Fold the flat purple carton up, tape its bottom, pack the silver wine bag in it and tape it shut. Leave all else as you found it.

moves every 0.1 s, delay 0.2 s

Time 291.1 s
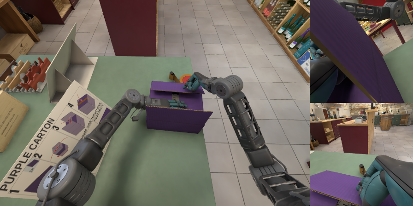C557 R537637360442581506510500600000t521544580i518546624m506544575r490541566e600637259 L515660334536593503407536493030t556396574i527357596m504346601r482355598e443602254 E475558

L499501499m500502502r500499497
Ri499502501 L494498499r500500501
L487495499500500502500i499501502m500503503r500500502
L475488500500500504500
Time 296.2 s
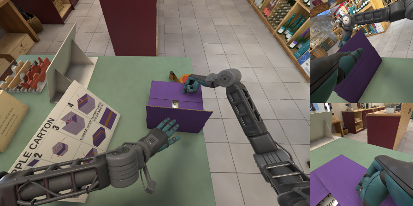C557 R537645359447581476470508595000t521544580i518546624m506544575r490541566e604631269 L504633287510599513437516424030t555396574i526356597m504346602r483355597e396579237 E475558

L516496510498488502500
L519495513497486502500
L519495515497487502500
Ri496519504 L515496517498490501500
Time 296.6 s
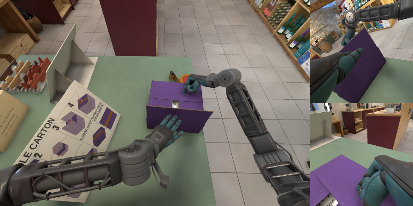C557 R537645359447581476470508595000t521544580i518546624m506544575r490541566e604631269 L509632290507599511447513416030t555396574i526356597m504346602r483355597e401580242 E475558

L511498518498494501500
L507501520498496501500e515496510
R500506500 L506503521
L504507522500499500500m500497496
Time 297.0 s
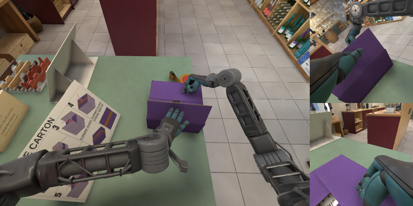C557 R537645359447581476470508595000t521544580i517546624m506544575r490541566e604631269 L515631298504600507459508409029t555396574i526356597m504349605r483355597e413580250 E475558

L503511522501500500500
R500506501i496518503 L502515521502500499500m500495494
L501519520504501498500m499495494
Ri497517503 L499524519505502498500m499496495
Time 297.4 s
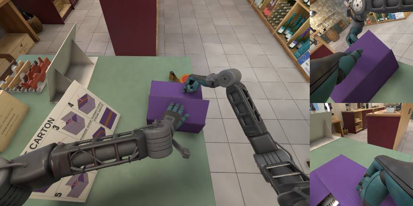C557 R537645359447581476470508595000t521544580i517547624m506544575r490541566e604631269 L517635307505599509460510409029t555396574i526356597m505348603r483355597e417582252 E475558

L498528518506502498500m498498498e500516496
L496530517507502497500m498498499e498519493
L493532515508503496500m498499499e494523489
L488530513508503496500m497501501r499500501e492523487
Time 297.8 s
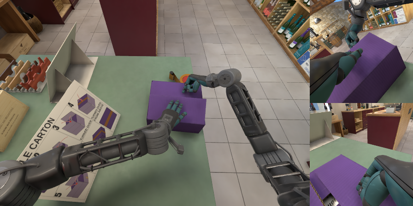C557 R537645359447581476470508595000t521544580i517547624m506544575r490541566e603631269 L517644313508598517458519411031t555396574i526356597m506344599r483355597e418587251 E475558

L482525512506503497500m498501501e489516487
Ri497516503 L477518512504503498500m498502503r497502503
L473511514502503498500i500501501r497501501
L472507516501503499500i500501501m499503504r497502503
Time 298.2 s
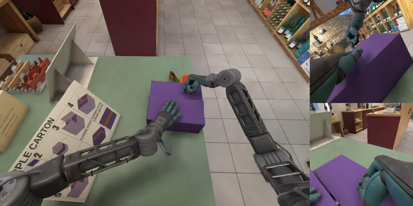C557 R537645359447581476470508595000t521544580i517547624m506544575r490541566e603631269 L511655320515595529455532417032t555396574i527356596m504343597r484353595e413597245 E475558

Ri497516503 L474505519501502499500r497502502
Ri497516503 L480505521i500501500m499503503r497502502
Ri497516503 L487506523500500499500i500500499m499503504
Ri497516503 L494507521501500499500i499501500m500503504r500502501e509497508
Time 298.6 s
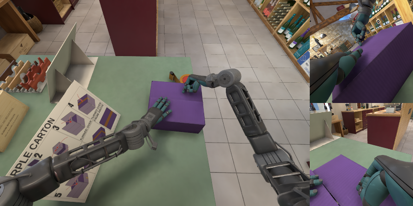C557 R537645360447581476470508595000t521544580i517546624m506544575r490541566e603631269 L502657328518594530453535419031t555396574i528356596m503345600r481355597e409595243 E475558

Ri497516503 L498510516i498501501m501501501r502500500e510503506
Ri497516503 L499511510501500500500i498503504m501501501e508506503
Ri497516503 L499511504m501501501e505507500
Ri497516503 L499509501i500501501m501501501e503504500
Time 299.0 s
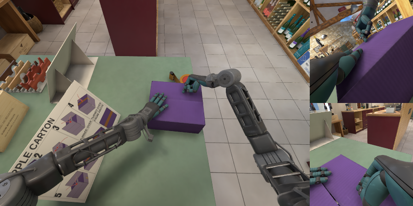C557 R537645360447582476470508595000t521544580i517546624m506544575r490541566e603631269 L501659335519593532453538420030t556396574i527355594m504346602r481355597e412595245 E475558

Ri497516503 Li499502503e503501502
Ri497516503 L499507500
Ri497516503 Li499502503m500503503
Ri497516503 Li499503504
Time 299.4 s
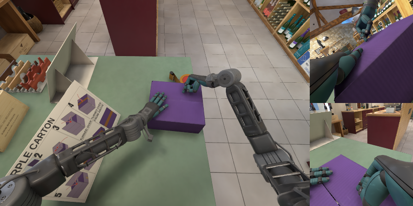C557 R537645360447582476470508595000t521544580i517546624m506544575r490541566e603631269 L501660336521592534453540421031t557396573i527355595m505345600r482354596e413599244 E475558

Ri497516503 Lt498501502m500504504r500502503
Ri497516503
Ri497516503 L499507499t497501502i500504504r501503503
Ri497516503 Lt497500502r501505505
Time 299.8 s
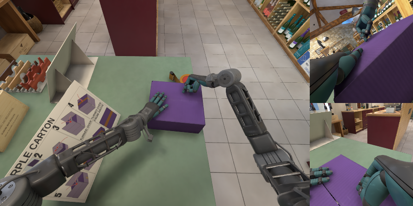C557 R537645360447582476470508595000t521544580i517546624m506544575r490541566e603631269 L501660336521591535453540421031t556396574i527355596m505345600r482354596e413599244 E475558

Ri497516503 Lt498500502m499504505
Ri497516503 Lt496500502r500503503
Ri497516503 Lt497500502
Ri497516503 Li499503504m499504505r500503503
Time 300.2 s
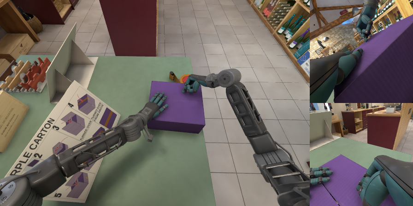C557 R537645360447582476470508595000t521544580i517546624m506544575r490541566e603631269 L501660336521591535453541422031t555396574i527356596m505346601r482355597e413599243 E475558

Ri497516503 Lt497500502
R502498499i497516503 Li500504504
R508493498500500499500i497516503 Li500504504m499505506r500504504
R515485498501500499500 L499508499
R522472497502501498500i500497499 Lt497499501r501504504
R525466496i501492498 Lr501503504
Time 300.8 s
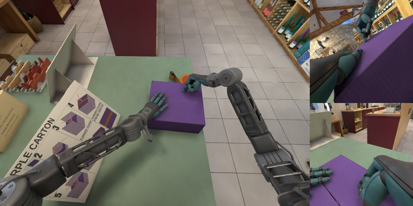C557 R538644359448582476470509595000t521544580i516556627m506544575r490541566e604630269 L501660336521591535453541422030t555396575i526356596m504346601r482355597e413599243 E475558

R521471497501501499500i501492498 Lt498500501m500504505
R513481498 Lt499500501i500504504
R506491498500500499500 Lm500503504
Li500504505m500505505r500504504
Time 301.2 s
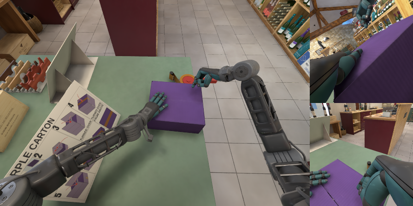C557 R549631358449584479472507596000t521544580i517548625m506544575r490541566e611626269 L501660336521591535453541422030t555396574i527357597m504346601r482355597e413599243 E475558

Lt500500501i500504505m499505505
hold
R500500500t500500501i500501500 Lm499505504
Rt500499513i499513503m500500508r500499503 Lt499500501m499505505r500504504
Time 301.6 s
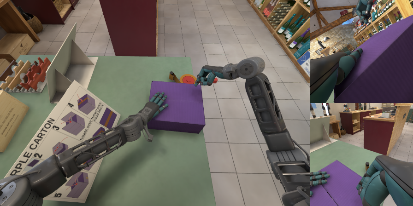C557 R549629358450584479472507596000t521544580i517548625m506544575r490541566e611626269 L501660336521591535453541422030t556396574i527357597m505346601r483355597e413599243 E475558

Rt497486535i500528504m499509529r500497519
Rt495459543i501545503m498536547r498519546 Lt498500501m499506506r500504505
Rt495447530i503548498m498560541r496554552 Lt499501501i499503504
Rt497459511i502533496m499554522r497567535 Lt500501501
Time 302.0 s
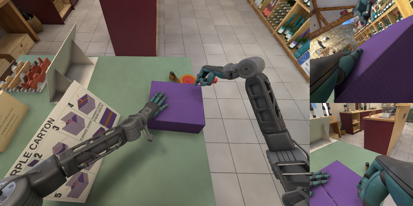C557 R549629358450584479472507596000t520543594i517557627m506544585r490539571e611626269 L501660336521591535453541422030t556396574i527357597m505346601r483356597e413599243 E475558

Rt499478499i503519495m500531504r499550510 Lt499500501m499505506
Rt500491498m500511499r501519498 Lt500500501i499505505
Rr501507498 Lt498500501i499506506r499504504
Ri501504499 Lt499500500
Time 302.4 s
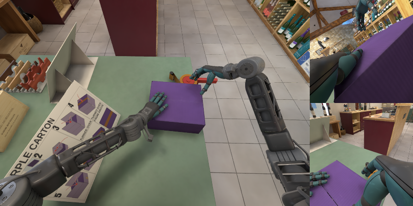C557 R549629358450584479472507596095t516493624i519601626m504603626r487600623e611626269 L501660336521591535453541422030t555396575i527356597m504347601r483355598e413599243 E475558

Rr500503500 Lt500501500i499503503m499506506
Lt500500501r500503503
Lt498500501i500503503
L498509497t501500501i500503503
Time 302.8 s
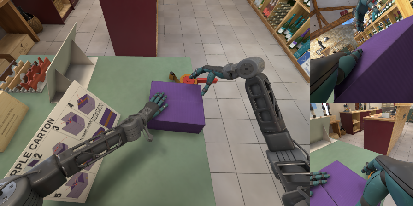C557 R549629358450584479472507596096t516488623i521605625m504606625r488607621e611626269 L501660336521591535453541422030t555396574i526357597m504347602r482356598e413599243 E475558

Lt499500501
Lt500500501m499506507
R503502503502501499500
R507503508504503497500 Lr500503504
R513504515507505494500 Lt499500501
R518506522509507491500 Lt501501501
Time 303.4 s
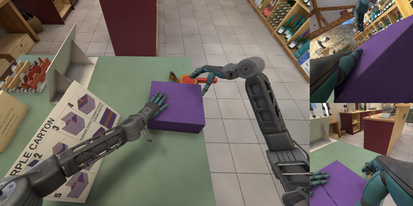C557 R550629359450584480472506596096t516488623i521605624m504606625r488607621e611626269 L501660336521591535453541422030t555396574i527357597m504346601r482355597e413599243 E475558

R521508527511509490500 Lr500503503
R523508528513509490500
R523510529513509489500 Lt501501501r500502502
R524512530513510489500 Lm499507507r499503503
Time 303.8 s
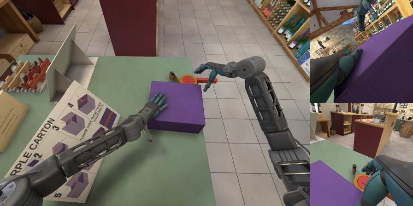C557 R559632370461592498483495598096t516488623i521605624m504606625r488607621e613624269 L501660336521591535453541422030t555396574i527357597m504346602r483355598e413599243 E475558

R525517531513510489500
R525523531512509490500
R526527533512509490500
R527530534512509490500
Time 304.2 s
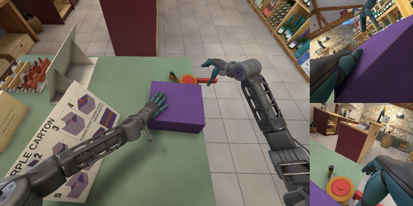C557 R569638382476595518493480598096t516488623i521605624m504606625r488607621e613624269 L501660336521591535453541422030t556396574i527357597m504346602r482355597e413599243 E475558

R525532531512509490500
R521534527510508491500
R515535519507505494500 Lt500502501
R508534511504503497500
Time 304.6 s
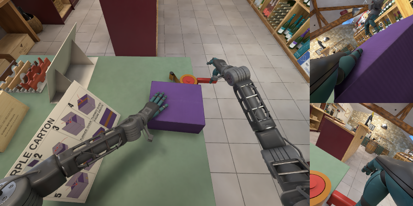C557 R581650397494593536501464593096t516488623i521605624m504606625r488607621e607627271 L501660336521591535453541422029t556396574i527357597m504346602r482355597e413599243 E475558

R504528504 Lm499507508
R501519500 Lt500501502i500503504
R500510499
Lm499507507
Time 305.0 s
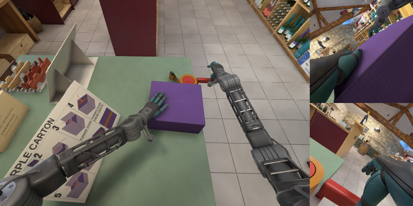C557 R585663403501591542503458591096t516488623i521605624m504606625r488607621e601630272 L501660336521591535453541422030t555397574i527357597m504346602r482355597e413599243 E475558

Lt499500502m499506506
Lt500500501i500502503
Li500502502m499507507r500502503
R500503499 Lt501501501i500502502
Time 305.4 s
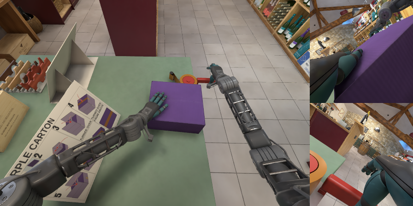C557 R585666403501591542503458591096t516488623i521605624m504606625r488607621e601631272 L501660336521591535453541422030t555396575i527356597m504346602r482355597e413599243 E475558

R500507500 Lt501501501i500503503
R500513500
R500518499 Lr500503504
R501522499501499499500
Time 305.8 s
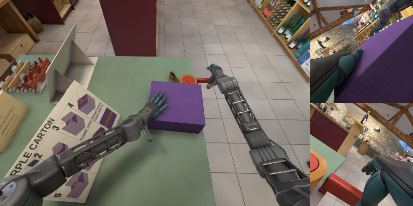C557 R585667403501591542503458591096t516488623i521605624m504606625r488607621e600631272 L501660336521591535453541422030t555396575i527356597m504346601r482355597e413599243 E475558

R501525499 Lt501501500i500503503m499508508r500504504
R501524499 Lr500506506
R500521499
R500516499 Lt500500501r500502502
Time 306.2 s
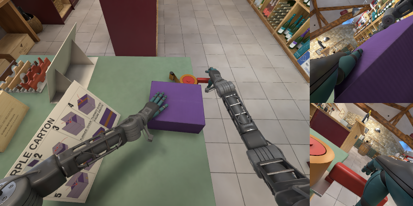C557 R586676403501590543501457590096t516488623i521605624m504606625r488607621e598632272 L501660336521591535453541422030t555396575i527356597m504346602r482355598e413599243 E475558

R500511499 Lt499500501
Lt500500501
R500502499
hold
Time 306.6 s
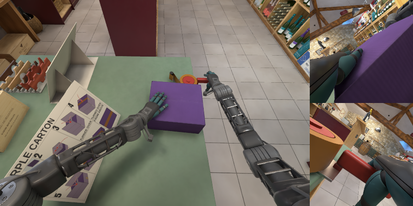C557 R585683403501590543501457590096t516488623i521605624m504606625r488607621e596633273 L501660336521591535453541422029t555396574i527357597m504347602r482355597e413599243 E475558

hold
Lt501501501
Li499503503
R500501498 Lm499507508
R501501497 Lr499503502
Li499503504
hold
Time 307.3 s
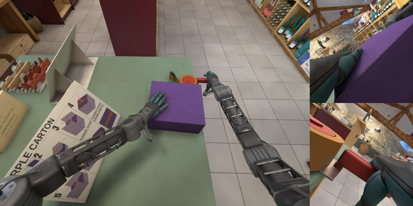C557 R585683403501590543501457590096t516488623i521605624m504606625r488607621e596633272 L501660336521591535453541422030t556396574i527357597m504346602r482355597e413599243 E475558

Lr500502502
Lt500501502r500501502
Rt500496498i500499500m500487500r500492501
Rm500482501r499482503
Rt500496499i500501500m499484502r497482503 Lt502502501r500503504
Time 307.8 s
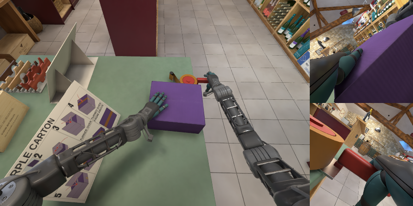C557 R586683403501590543501457590096t516488623i521605624m504606625r488607621e596633272 L501660336521591535453541422030t556396574i527356597m504346602r482355597e413599243 E475558

Ri500505499m499483499r496482501 Li500503504
Rm500483497r498482500 Lt501501501
Ri500501499m501483497r501483499 Li500502503
Ri500495501m501484495r502483497 Lr500503503
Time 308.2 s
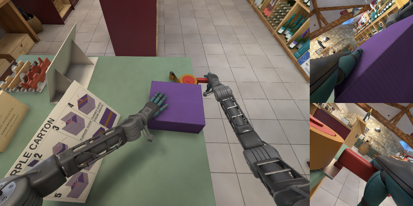C557 R586683403501590543501457590096t516483621i521605625m503584626r484585624e596633272 L501660336521591535453541422031t556397575i527356597m504346602r482355597e413599243 E475558

Rm501484494r502484496 Li500503503
Ri500496501m501485493r502484495
Rm501486492r502485494 Li499504504
Rm500487491r502485493 Lt500500499i500502502
